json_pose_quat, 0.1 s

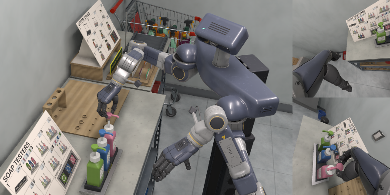R 453 -142 263, 0 0 -100, 90 43 0, 21, tips 15 28 124, 23 63 125, 6 64 125, -10 43 56, -22 41 51. L 349 350 381, 0 0 -100, -100 0 0, 96, tips 15 12 123, 21 -106 124, 4 -106 125, -13 -107 122, -28 -104 102. Base. Camera 745 1159 1286, -27 -77 -57, -95 29 6
{"right": {"position": [0.453, -0.142, 0.263], "rotation": [0.001, 0.536, 0.844, 0.001], "gripper": 0.021, "thumb": [0.015, 0.028, 0.124], "index": [0.023, 0.063, 0.125], "middle": [0.006, 0.064, 0.125], "ring": [-0.010, 0.043, 0.056], "little": [-0.022, 0.041, 0.051]}, "left": {"position": [0.349, 0.350, 0.381], "rotation": [0.002, 0.707, -0.707, 0.000], "gripper": 0.096, "thumb": [0.015, 0.012, 0.123], "index": [0.021, -0.106, 0.124], "middle": [0.004, -0.106, 0.125], "ring": [-0.013, -0.107, 0.122], "little": [-0.028, -0.104, 0.102]}, "base": [0.000, 0.000, 0.000]}

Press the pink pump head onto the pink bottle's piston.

{"right": {"position": [0.453, -0.141, 0.262], "gripper": 0.006, "thumb": [0.017, 0.046, 0.118], "index": [0.023, 0.054, 0.122], "middle": [0.005, 0.056, 0.121], "ring": [-0.011, 0.042, 0.056], "little": [-0.021, 0.041, 0.051]}}
